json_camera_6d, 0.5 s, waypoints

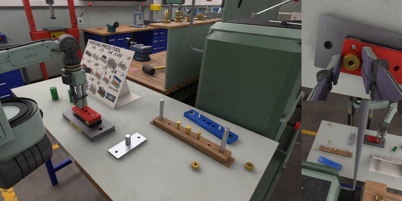R -313 7 819, -2 88 47, 87 25 -43, 30. Base. Camera 485, 2 -88 -47
{"arm": {"position": [-0.313, 0.007, 0.819], "rotation": [0.499, -0.397, 0.770, 0.866, 0.251, -0.432], "gripper": 0.030}, "base": [0.000, 0.000, 0.000]}

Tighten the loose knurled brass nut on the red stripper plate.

{"arm": {"position": [-0.314, 0.006, 0.819], "rotation": [-0.536, -0.411, 0.737, 0.844, -0.237, 0.482], "gripper": 0.030}, "base": [0.000, 0.000, 0.000]}
